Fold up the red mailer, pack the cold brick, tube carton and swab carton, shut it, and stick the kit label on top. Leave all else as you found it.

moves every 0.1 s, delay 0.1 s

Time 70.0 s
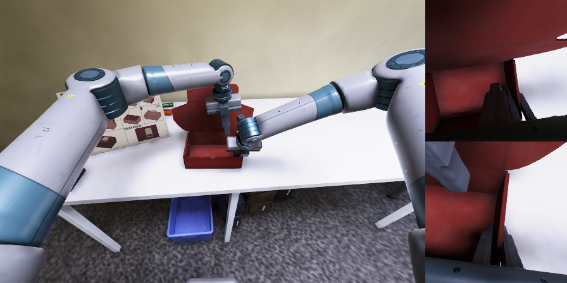C541 R527635377501588547600499501015e598531329 L516610386516598508599484501000e430542336 E499541

L534522501e534519501
L515520500e517514501
L503516500
L499514499
L498515499
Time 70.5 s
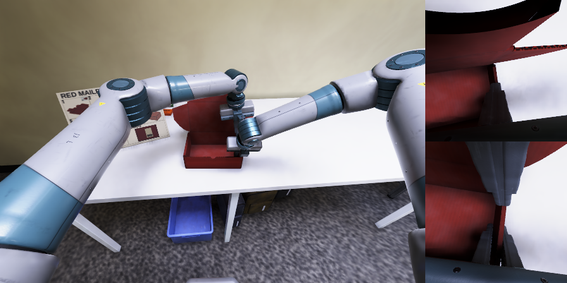C541 R528636377501588547600499501015e598532329 L528617387517598507599483501000e444547337 E499541

L498517499
hold
R498499500500500500493
R498499500500500500493 L498516499
R497499500500499500495
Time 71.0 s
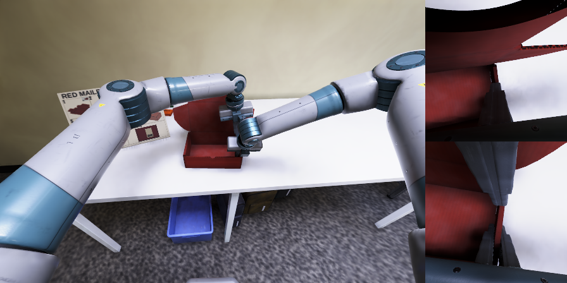C541 R528636378501588547600499500009e598532330 L527618388518598507598482501000e443549338 E499541

R497499500500499499495 L499517499
hold
hold
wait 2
R498499500
R499499500500499500509
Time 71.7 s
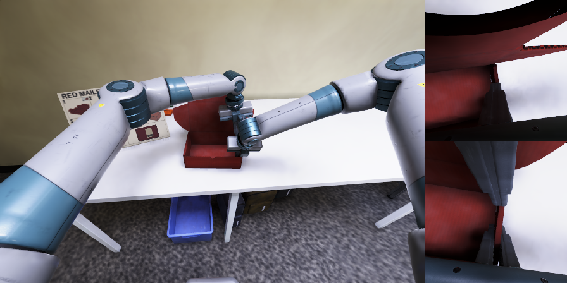C541 R528636378501588547600499500009e598532330 L527618388518598507598482501000e443549338 E499541

hold
hold
hold
L499515499
hold
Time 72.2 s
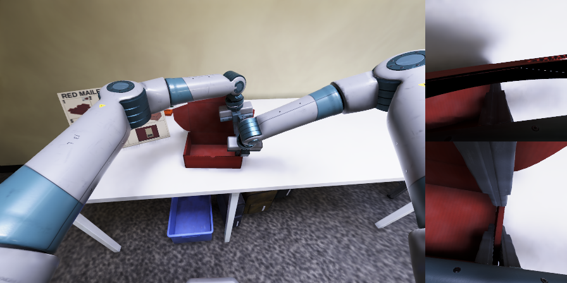C541 R528635378501588547600499500010e598532330 L527618387518598507598482501000e443549338 E499541

R499499500500499500510
R499499500500499500506 L499516499
hold
hold
hold
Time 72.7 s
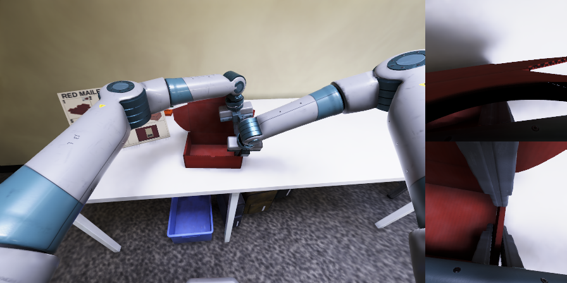C541 R528635378500588547600499501016e599532330 L527618388518598507598482501000e443549338 E499541

hold
hold
hold
hold
hold
hold
hold
R500501501
hold
hold
hold
L499517499
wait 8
R500500500499500500484
hold
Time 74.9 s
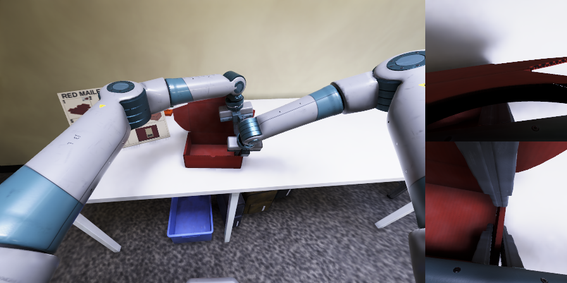C541 R528635378500588547600499501016e599532330 L528618388518598507598482501000e444549338 E499541

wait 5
R499500500500499499500
hold
hold
hold
R500500500 L499518499
R501500500500499499509
hold
